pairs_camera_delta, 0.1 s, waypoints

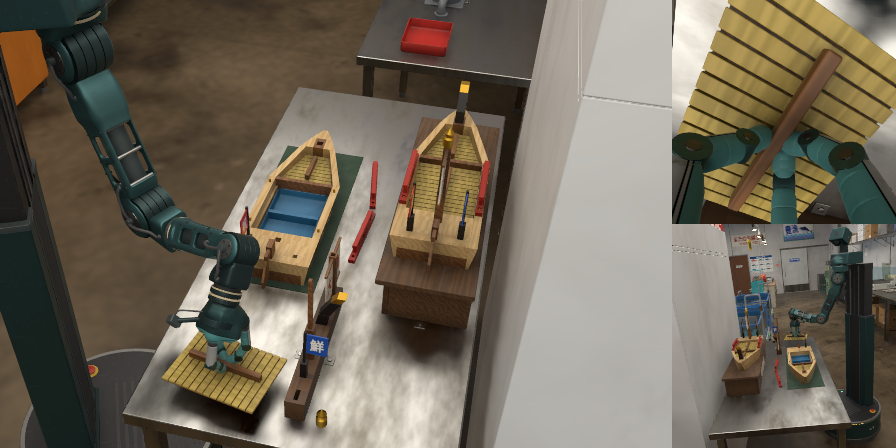R -216 269 1597, -2 77 64, 41 -58 71, 4, tips 0 -19 151, 5 3 151, -5 3 151. Base. Camera 1294, 2 -77 -64

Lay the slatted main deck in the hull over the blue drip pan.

position x=+2 y=-14 z=-1 rotation rx=+0.2 ry=-0.1 rz=-0.1 grip=+28 thumb thumb_x=+0 thumb_y=+27 thumb_z=-16 index index_x=-34 index_y=-19 index_z=-34 middle middle_x=+34 middle_y=-19 middle_z=-33 | base forward=+0 left=+0 turn_left=+0.0
